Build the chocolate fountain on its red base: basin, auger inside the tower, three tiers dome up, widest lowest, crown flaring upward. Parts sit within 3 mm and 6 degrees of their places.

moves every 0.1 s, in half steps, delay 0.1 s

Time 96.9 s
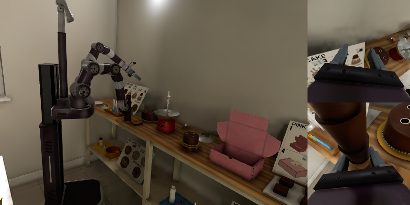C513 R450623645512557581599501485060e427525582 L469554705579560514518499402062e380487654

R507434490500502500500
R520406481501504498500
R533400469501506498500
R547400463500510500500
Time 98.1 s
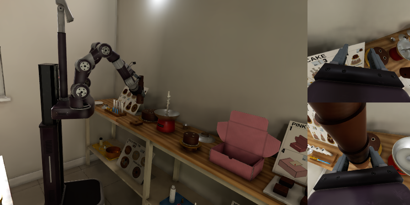C513 R481574625535558574591500458060e417492557 L469554705579560514518499402062e380487654

R577416455501522498500
R578416458501522498500
R578418458501520498500
R581418457501520498500
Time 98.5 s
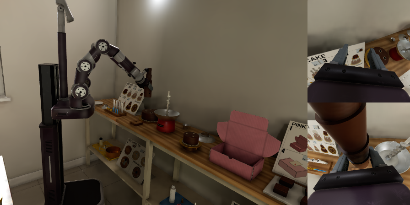C513 R497558616545558568583500444060e416488553 L469554705579560514518499402062e379487654

R583422458501518498500
R585426459501516498500
R588432461501514498500
R594450468501512498500
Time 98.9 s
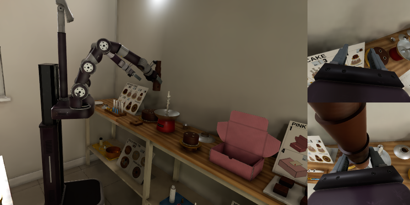C513 R515543608553558562576500435060e422489552 L470554705579560514518499402062e379487654

R592470476501510498500
R572492484
R547504490502504496500
R521508494
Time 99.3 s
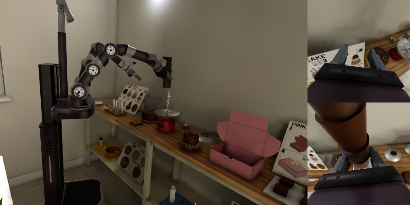C513 R532539603556559559572500431060e433496552 L470554705579560514518500402062e379487654

R504504497
hold
hold
R498498499
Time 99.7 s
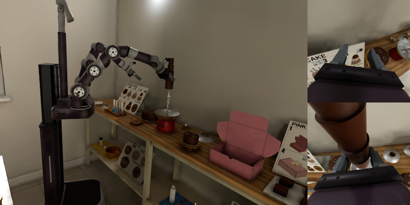C513 R534540602557558559572500430060e434496552 L469554705579560514518500402062e379486654

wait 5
R496496498
hold
hold
R499510502
